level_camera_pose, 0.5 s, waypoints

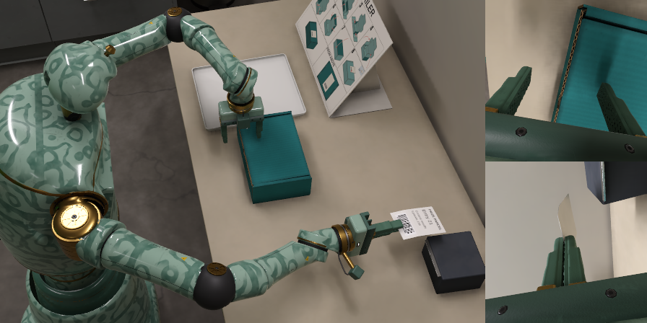R 333 1340 859, 96 6 29, -6 100 -1, 0. L -28 1384 1179, 0 100 1, 99 0 17, 80. Base. Camera 1483, -1 79 62, 100 2 0
R583835465596506529494600499000 L493846545500600501599500517080 B500500500

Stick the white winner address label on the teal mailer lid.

R556835488593503536497600501000 L509840550509598484598495519027
